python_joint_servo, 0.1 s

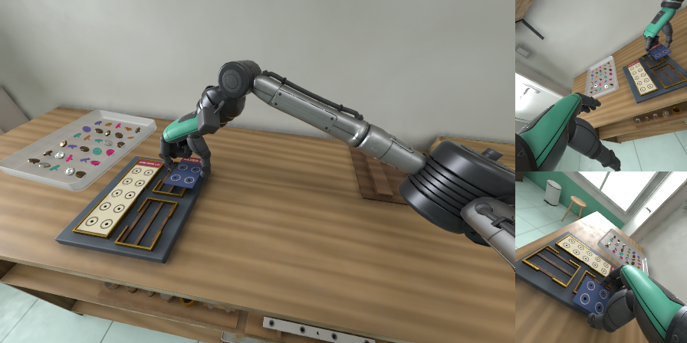R joints 94 19 -69 86 88 -66 -13, 552 99 57, -4 7 -100, 26 96 6, 36, tips 15 12 124, 15 81 126, 6 44 69, -10 41 61, -22 40 56. L joints 7 63 69 136 90 -116 22, 333 396 200, 0 0 -100, -100 0 0, 96, tips 15 12 123, 21 -106 124, 4 -106 125, -13 -107 122, -28 -104 102. Torso joints 120. Base. Head -6 26. Camera 222 -9 354, 72 -9 -69, -10 -99 3
right.servo_j([1.648, 0.333, -1.213, 1.496, 1.535, -1.150, -0.219])
right.gripper.move(0.036)
right.move_thumb(0.015, 0.012, 0.124)
right.move_index(0.015, 0.081, 0.126)
right.move_middle(0.006, 0.044, 0.069)
right.move_ring(-0.010, 0.041, 0.061)
right.move_little(-0.022, 0.040, 0.056)
left.servo_j([0.115, 1.100, 1.208, 2.366, 1.567, -2.016, 0.380])
left.gripper.move(0.096)
left.move_thumb(0.015, 0.012, 0.123)
left.move_index(0.021, -0.106, 0.124)
left.move_middle(0.004, -0.106, 0.125)
left.move_ring(-0.013, -0.107, 0.122)
left.move_little(-0.028, -0.104, 0.102)
torso.move(0.120)
base.move(0.000, 0.000, 0.000)
head.move(-0.105, 0.455)

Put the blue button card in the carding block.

right.servo_j([1.654, 0.248, -1.238, 1.417, 1.515, -1.117, -0.215])
right.gripper.move(0.021)
right.move_thumb(0.015, 0.016, 0.124)
right.move_index(0.015, 0.078, 0.125)
right.move_little(-0.021, 0.040, 0.056)
left.servo_j([0.115, 1.101, 1.208, 2.367, 1.568, -2.016, 0.382])
